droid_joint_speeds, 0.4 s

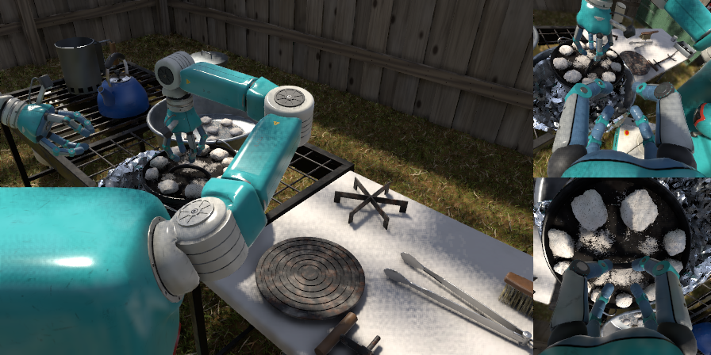R joints 101 51 -70 91 -81 96 -150, 524 -165 206, 1 -1 -100, 85 52 0, 40, tips 0 -26 123, 27 0 123, 0 27 123, -27 0 123. L joints 72 57 -38 117 -67 52 -47, 429 34 299, -2 -90 -43, -43 -38 82, 39, tips 0 27 123, 26 0 123, 0 -26 123, -26 0 123. Torso joints 217. Camera -383 -357 754, 83 0 -56, 0 -100 0

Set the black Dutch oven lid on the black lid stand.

[-0.04, -0.01, -0.02, 0.00, -0.04, -0.04, 0.00, 0.68, 0.000, 0.000, 0.000, 0.000, 0.000, 0.000, 0.000, 0.000, 0.000, 0.000, 0.000, 0.000, 0.00, 0.00, 0.00, 0.00, 0.00, 0.00, 0.00, 0.69, 0.000, 0.000, 0.000, 0.000, 0.000, 0.000, 0.000, 0.000, 0.000, 0.000, 0.000, 0.000, 0.000]
